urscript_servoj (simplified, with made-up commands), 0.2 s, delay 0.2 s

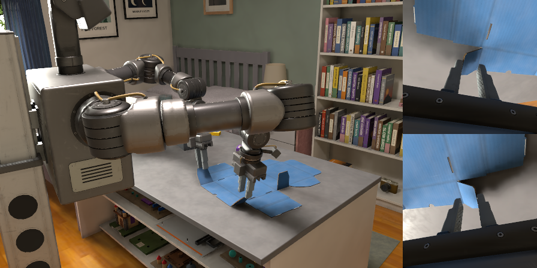R joints 94 25 -106 105 -64 3 -12, 499 -124 674, 0 20 -98, 3 -98 -20, 26. L joints 94 27 -105 108 -65 1 -8, 491 133 674, 1 -20 -98, 3 -98 20, 26. Torso joints 507. Base. Camera -112 -973 1209, 45 83 -31, 87 -49 -3
right: servoj([1.6482, 0.4433, -1.8436, 1.8346, -1.1256, 0.0482, -0.2153])
right: rq_move(194)
left: servoj([1.6449, 0.4730, -1.8393, 1.8820, -1.1311, 0.0204, -0.1409])
left: rq_move(194)
set_torso([0.507])
set_base([0.000, 0.000, 0.0000])

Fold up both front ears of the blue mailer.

right: servoj([1.5314, 0.5844, -1.8408, 1.8171, -0.9760, 0.0260, -0.3934])
right: rq_move(195)
left: servoj([1.5066, 0.6289, -1.8078, 1.8724, -0.9918, -0.0206, -0.3320])
left: rq_move(195)
set_torso([0.504])
set_base([0.000, 0.000, 0.0002])
